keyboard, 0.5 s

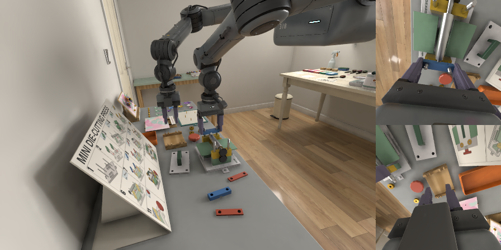R -95 307 717, 0 100 0, -100 0 -2, 36. L 72 338 663, 0 100 0, -97 0 -23, 73. Base. Camera 439, -3 42 90, 100 7 0

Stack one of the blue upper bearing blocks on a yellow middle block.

L> f11 x11
